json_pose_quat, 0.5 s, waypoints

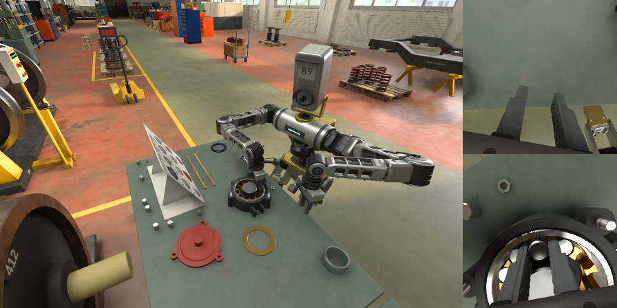R 369 38 73, -16 8 -98, 43 90 0, 21. L 359 270 126, 0 0 -100, -46 -89 0, 28. Base. Camera 931 532 774, -51 -64 -58, -78 62 0
{"right": {"position": [0.369, 0.038, 0.073], "rotation": [0.086, -0.220, -0.971, -0.021], "gripper": 0.021}, "left": {"position": [0.359, 0.270, 0.126], "rotation": [0.002, -0.972, 0.235, -0.002], "gripper": 0.028}, "base": [0.000, 0.000, 0.000]}

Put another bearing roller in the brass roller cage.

{"right": {"position": [0.369, 0.038, 0.070], "gripper": 0.036}}
